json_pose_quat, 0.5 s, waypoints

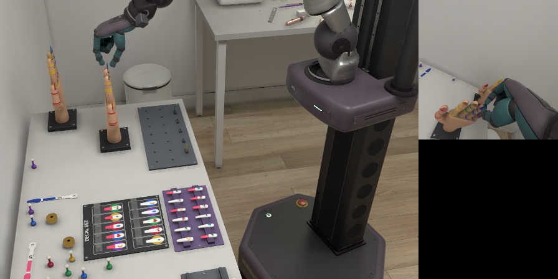R 625 -231 1014, 15 -8 -99, 88 -45 17, 4, tips 15 33 124, 16 61 125, 6 44 74, -10 40 66, -22 39 59. Base. Camera 922 966 1629, -37 -72 -58, -90 44 1
{"arm": {"position": [0.625, -0.231, 1.014], "rotation": [0.071, 0.850, 0.520, 0.042], "gripper": 0.004, "thumb": [0.015, 0.033, 0.124], "index": [0.016, 0.061, 0.125], "middle": [0.006, 0.044, 0.074], "ring": [-0.010, 0.040, 0.066], "little": [-0.022, 0.039, 0.059]}, "base": [0.000, 0.000, 0.000]}

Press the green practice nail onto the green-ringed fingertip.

{"arm": {"position": [0.609, -0.234, 1.031], "rotation": [0.070, 0.845, 0.528, 0.040], "index": [0.015, 0.061, 0.125], "middle": [0.006, 0.043, 0.074], "little": [-0.021, 0.039, 0.060]}}
